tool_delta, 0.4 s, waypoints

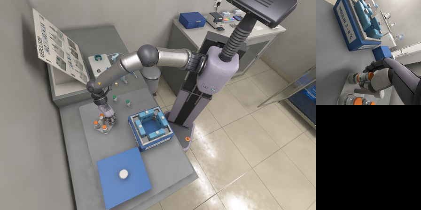R -161 734 364, -10 99 -9, 71 1 -70, 16, tips 12 23 104, 20 52 105, 5 52 105, -8 36 47. Base. Camera 806, 12 83 54, 99 -15 0

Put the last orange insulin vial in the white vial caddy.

R503500520500502500485t501509497i499496499m500496499r500499501 B500500501
